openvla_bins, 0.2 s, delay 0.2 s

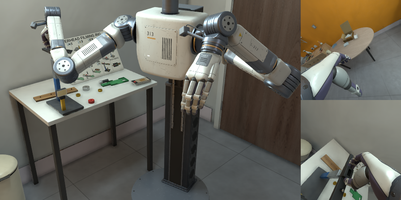R -528 -279 1714, 14 83 53, -69 -30 66, 34, tips 16 19 125, 24 69 125, 7 68 126, -10 42 56, -22 42 51. L 126 1 912, 0 90 45, 53 -38 76, 96, tips 15 12 123, 21 -106 124, 4 -106 125, -13 -107 122, -28 -104 102. Base. Camera 841, 0 -90 -45

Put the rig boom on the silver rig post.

128 131 130 128 128 128 52 128 128 128 128 128 128 128 128 128 128 128 128 128 128 128 128 128 128 128 128 128 255 128 128 128 128 128 128 128 128 128 128 128 128 128 128 128 128 128 128
